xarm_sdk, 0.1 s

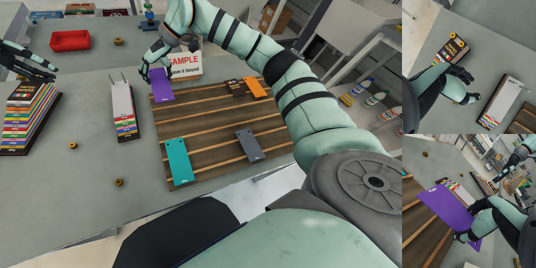R 576 -103 97, -3 0 -100, 8 100 0, 54, tips 15 5 104, 18 72 106, 3 71 106. L 621 160 148, -18 -70 -69, -33 -62 71, 30, tips 13 -18 104, 20 -60 106, 5 -61 105. Base. Head -26 49. Camera 171 -34 427, 42 -29 -86, -42 -90 9
right.set_servo_cartesian([575.8, -103.3, 97.1, 179.9, -1.6, 175.3])
right.set_gripper_position(565)
right.move_thumb(14.9, 5.2, 104.3)
right.move_index(17.9, 71.9, 105.8)
right.move_middle(3.4, 70.9, 105.7)
left.set_servo_cartesian([621.4, 159.8, 148.0, 134.0, -6.8, -20.8])
left.set_gripper_position(316)
left.move_thumb(12.8, -18.1, 104.3)
left.move_index(19.7, -60.4, 105.6)
left.move_middle(5.3, -60.8, 105.3)
base.move(0.0, 0.0, 0.0)
head.move(-25.7, 48.8)

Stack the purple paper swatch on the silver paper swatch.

right.set_servo_cartesian([592.7, -51.7, 102.6, 179.5, -1.3, 175.5])
right.set_gripper_position(412)
right.move_thumb(14.8, 16.0, 103.7)
right.move_index(17.9, 68.7, 105.8)
right.move_middle(3.6, 64.2, 104.6)
left.set_servo_cartesian([621.3, 159.9, 148.0, 134.0, -6.8, -20.8])
left.set_gripper_position(318)
left.move_thumb(12.9, -17.2, 104.7)
left.move_index(19.6, -60.5, 105.6)
left.move_middle(5.2, -60.9, 105.3)
base.move(0.1, 0.0, 0.0)
